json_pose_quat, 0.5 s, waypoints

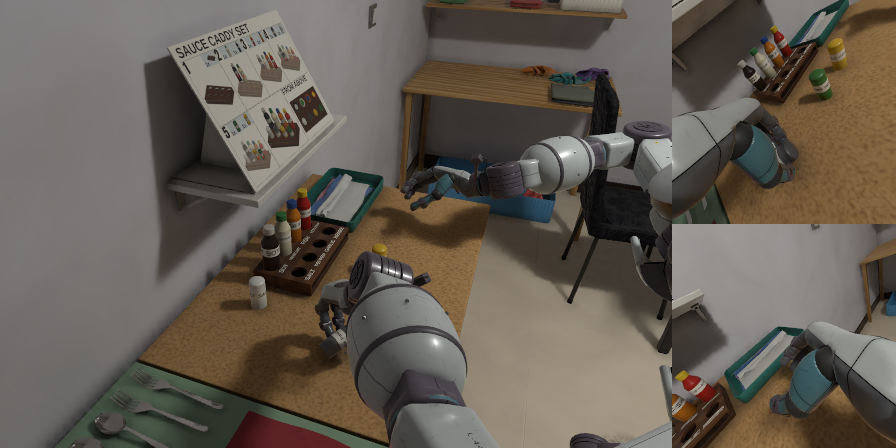R 715 -408 95, 74 42 -53, 49 -87 1, 58, tips 21 19 153, 30 97 155, 6 97 154. L 728 108 46, 3 3 -100, -82 57 -1, 31, tips 21 -31 153, 30 -82 154, 5 -83 154. Base. Camera 487 792 768, 30 -79 -53, -94 -35 0
{"right": {"position": [0.715, -0.408, 0.095], "rotation": [0.120, -0.844, -0.226, -0.471], "gripper": 0.058, "thumb": [0.021, 0.019, 0.153], "index": [0.030, 0.097, 0.155], "middle": [0.006, 0.097, 0.154]}, "left": {"position": [0.728, 0.108, 0.046], "rotation": [0.017, -0.461, 0.887, 0.006], "gripper": 0.031, "thumb": [0.021, -0.031, 0.153], "index": [0.030, -0.082, 0.154], "middle": [0.005, -0.083, 0.154]}, "base": [0.000, 0.000, 0.000]}

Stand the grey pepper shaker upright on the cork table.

{"right": {"thumb": [0.021, 0.018, 0.153], "index": [0.030, 0.097, 0.154]}, "left": {"position": [0.743, 0.110, 0.058], "rotation": [-0.083, -0.539, 0.835, -0.070], "gripper": 0.016, "thumb": [0.021, -0.039, 0.152], "index": [0.030, -0.078, 0.153], "middle": [0.006, -0.080, 0.153]}}
